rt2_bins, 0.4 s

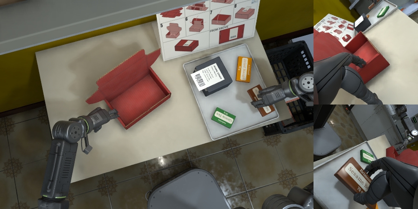R 383 -444 70, 21 0 -98, 0 100 0, 50, tips 13 9 104, 20 72 105, 5 72 105, -8 33 51, -17 32 46. L 584 140 85, 0 -1 -100, -20 98 -1, 81, tips 13 10 103, 20 -89 104, 5 -90 105, -9 -34 55, -18 -33 50. Base. Camera 376 30 1052, 18 -10 -98, -46 -89 0

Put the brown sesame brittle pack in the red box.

0 128 128 150 128 128 128 144 128 128 128 128 128 128 128 128 128 128 128 126 128 128 127 128 128 128 128 128 128 0 128 128 128 128 128 128 128 128 128 128 128 128 128 128 128 128 128 128
